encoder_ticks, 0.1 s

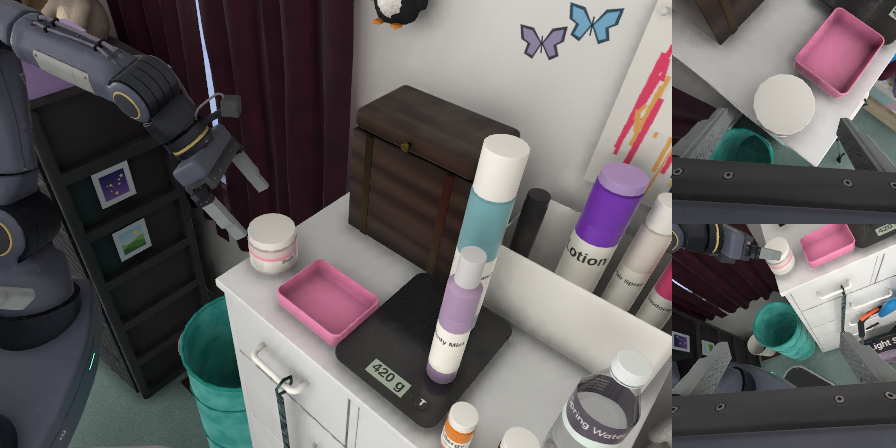R joints 41 -38 30 98 39 91 144, 277 -122 265, 43 55 -72, 54 -79 -27, 110. L joints -7 5 19 103 -33 50 24, 481 134 110, 56 -12 -82, -20 -98 1, 110. Torso joints 595. Camera 583 -483 609, 4 75 -66, 100 -3 2
2513,1611,2389,3159,2490,3081,3682,110,1969,2099,2259,3216,1673,2612,2322,110,595

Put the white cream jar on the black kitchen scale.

2513,1610,2389,3159,2490,3081,3682,110,1970,2107,2256,3223,1666,2603,2328,110,595
